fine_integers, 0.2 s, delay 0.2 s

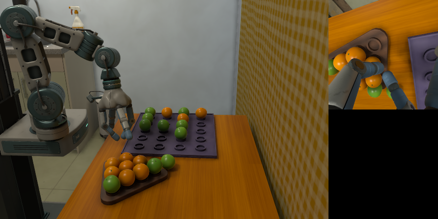R 392 -166 109, 13 -23 -97, 87 49 0, 4, tips 0 -12 158, 124 0 139, 0 11 157, -123 0 138. Base. Camera 650 -1096 580, -10 92 -37, 99 10 -3
39193,-16570,10942,14719,25072,-1945,352,0,-1158,15781,12352,0,13854,0,1094,15749,-12347,0,13845,0,0,0

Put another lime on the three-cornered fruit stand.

39733,-16648,12137,14853,25051,-1949,4156,0,-3265,15792,12376,0,13820,0,3476,15765,-12380,0,13814,3,0,-3
